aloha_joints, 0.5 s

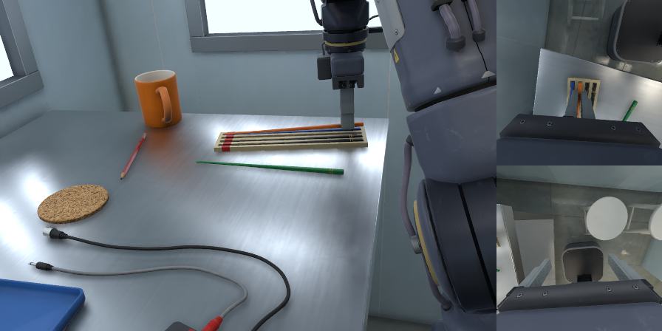R joints -38 35 -4 81 -15 77 40, 445 12 129, 0 0 -100, 0 -100 0, 110. L joints -6 29 -19 88 -11 61 86, 497 303 32, 0 -2 -100, -100 -2 0, 6. Torso joints 371. Camera -253 332 340, 87 17 -45, 15 -98 -9
[-0.109, 0.505, -0.330, 1.536, -0.186, 1.072, 1.496, 0.05, -0.671, 0.608, -0.064, 1.408, -0.254, 1.342, 0.696, 1.00, 0.371]

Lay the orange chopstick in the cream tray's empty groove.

[-0.098, 0.517, -0.332, 1.541, -0.181, 1.052, 1.494, 0.00, -0.671, 0.608, -0.064, 1.408, -0.254, 1.342, 0.696, 1.00, 0.371]
